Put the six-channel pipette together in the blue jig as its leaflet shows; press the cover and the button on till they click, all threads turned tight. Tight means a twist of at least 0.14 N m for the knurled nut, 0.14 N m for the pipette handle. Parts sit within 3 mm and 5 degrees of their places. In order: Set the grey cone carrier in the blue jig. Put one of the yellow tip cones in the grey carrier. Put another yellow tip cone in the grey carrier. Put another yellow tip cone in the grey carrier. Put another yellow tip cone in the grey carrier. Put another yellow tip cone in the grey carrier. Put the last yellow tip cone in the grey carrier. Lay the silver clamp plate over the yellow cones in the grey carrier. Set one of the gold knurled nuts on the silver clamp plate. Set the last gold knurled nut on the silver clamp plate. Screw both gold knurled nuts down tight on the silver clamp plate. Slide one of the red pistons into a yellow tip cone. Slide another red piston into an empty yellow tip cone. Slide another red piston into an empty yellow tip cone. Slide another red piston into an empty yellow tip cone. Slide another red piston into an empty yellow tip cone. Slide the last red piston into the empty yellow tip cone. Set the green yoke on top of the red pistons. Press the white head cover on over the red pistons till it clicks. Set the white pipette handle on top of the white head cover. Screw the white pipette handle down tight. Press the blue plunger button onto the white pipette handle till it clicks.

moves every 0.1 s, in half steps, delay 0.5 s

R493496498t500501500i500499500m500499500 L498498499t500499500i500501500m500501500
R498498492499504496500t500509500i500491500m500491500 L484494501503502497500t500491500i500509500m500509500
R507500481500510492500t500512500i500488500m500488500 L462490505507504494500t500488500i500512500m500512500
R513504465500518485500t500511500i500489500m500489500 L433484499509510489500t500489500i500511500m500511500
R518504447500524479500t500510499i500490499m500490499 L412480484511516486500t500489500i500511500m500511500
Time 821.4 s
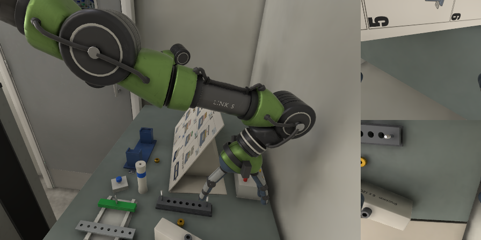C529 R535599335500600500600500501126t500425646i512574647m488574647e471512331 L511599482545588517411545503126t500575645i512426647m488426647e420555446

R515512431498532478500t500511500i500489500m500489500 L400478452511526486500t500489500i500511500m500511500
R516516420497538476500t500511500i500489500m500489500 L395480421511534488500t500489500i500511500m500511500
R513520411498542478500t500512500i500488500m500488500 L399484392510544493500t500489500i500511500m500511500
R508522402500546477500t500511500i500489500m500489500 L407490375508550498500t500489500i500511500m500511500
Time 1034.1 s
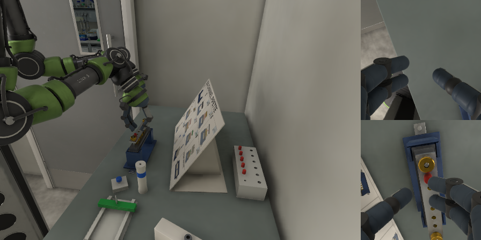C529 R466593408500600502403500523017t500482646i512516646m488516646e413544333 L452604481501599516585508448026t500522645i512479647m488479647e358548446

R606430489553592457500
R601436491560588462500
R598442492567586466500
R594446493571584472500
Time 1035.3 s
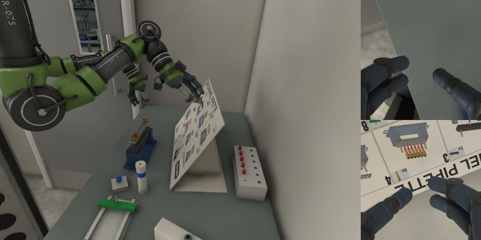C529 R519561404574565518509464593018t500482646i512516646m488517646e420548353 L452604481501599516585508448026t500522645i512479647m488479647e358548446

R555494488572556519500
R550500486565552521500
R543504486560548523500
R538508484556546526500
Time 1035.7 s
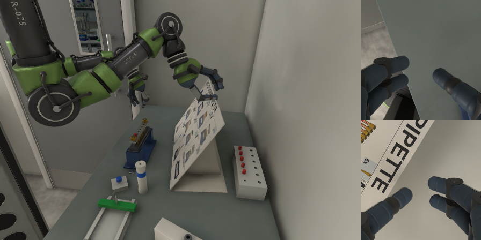C529 R532556402582556516540426554018t500482646i512516646m488517646e427548359 L452604481501599516585508448026t500522645i512479647m488479647e358548446

R535510485551546529500
R534514482548546532500
R534520480546550537500
R533526478545552541500
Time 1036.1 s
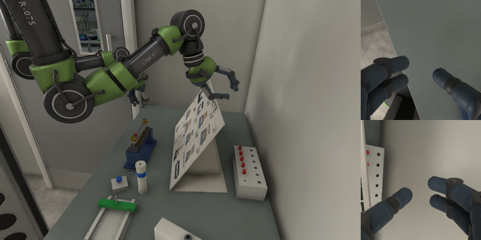C529 R542556400580558513558419505018t500482646i512516646m488517646e435547363 L452604481501599516585508448026t500522645i512479647m488479647e358548446

R533536473543558547500
R533546467539564552500
R531564460534572561500
R530582451529576569500
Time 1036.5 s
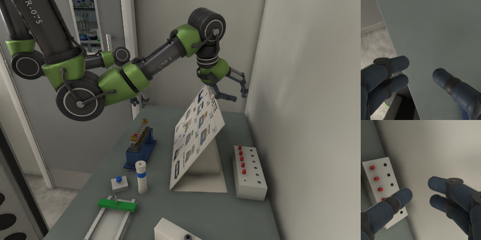C529 R548558398573567511566434466018t500482646i512516646m488517646e443546363 L452604481501599516585508448026t500522645i512479647m488479647e358548446

R524606443518576574500
R518626436508570573500
R505638438500554561500
R492638444496536547500
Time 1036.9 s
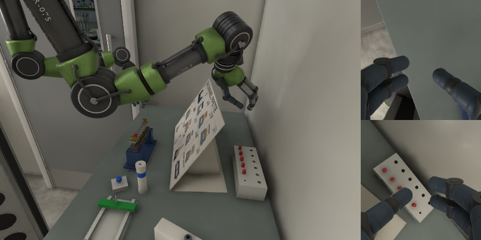C529 R554565393556583507562464431018t500482646i512516646m488517646e452544363 L452604481501599516585508448026t500522645i512479647m488479647e358548446

R482618460494518530500
R480590472497506516500
R484552486
hold
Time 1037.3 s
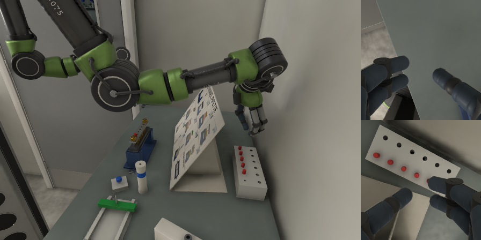C529 R557583384519598500536494407018t500482646i512516646m488517646e466538361 L452604481501599516585508448026t500522645i512479647m488479647e358548446

hold
hold
R497498501
hold
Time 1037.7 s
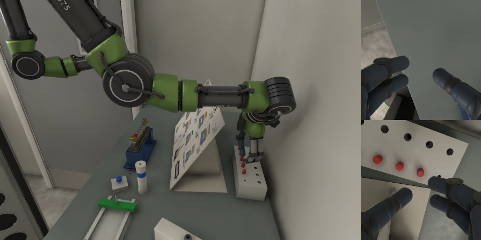C529 R555603377500600497526497403018t500482646i512516646m488517646e473534359 L453604481501599517585508448026t500522645i512479647m488479647e358548446

hold
hold
R497496501
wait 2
R499520502
R501542503
R501560503498500499500
R501558503
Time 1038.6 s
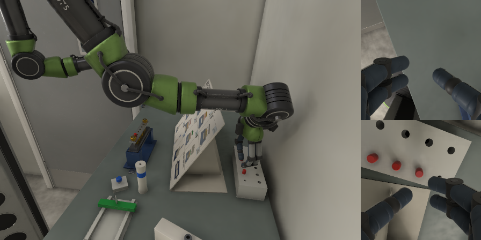C529 R554604376501600497526497404018t500482646i512516646m488517646e473534359 L452604481501599516585508448026t500522645i512479647m488479647e358548446

R497542501
hold
hold
hold
hold
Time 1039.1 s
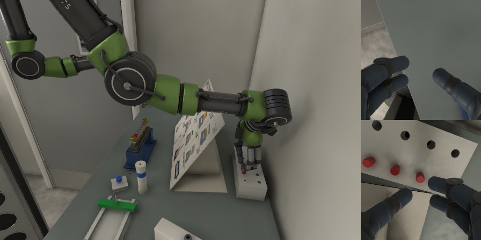C529 R555610377501600497526497404018t500482646i512516646m488517646e475533359 L452604481501599516585508448026t500522645i512479647m488479647e358548446

hold
R498500499t500505500i500496500m500495500
R498500499503502499500
Rt500505500i500496500m500495500
